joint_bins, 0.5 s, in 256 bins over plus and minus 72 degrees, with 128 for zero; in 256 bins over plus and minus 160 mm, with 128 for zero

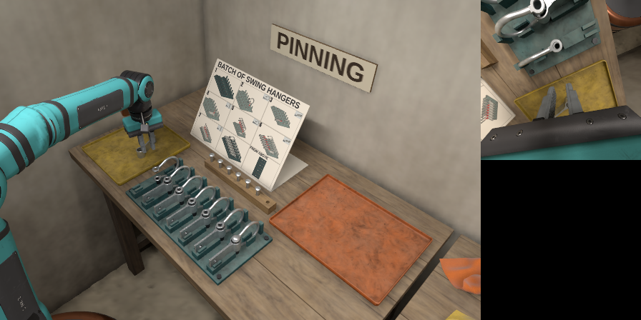R joints -36 2 104 0 75 -51, 550 358 105, 0 0 -100, -100 5 0, 20. Base. Camera 258 -609 900, 42 62 -66, 83 -56 0

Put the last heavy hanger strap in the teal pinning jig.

121 138 116 128 129 210 47 128 128 128
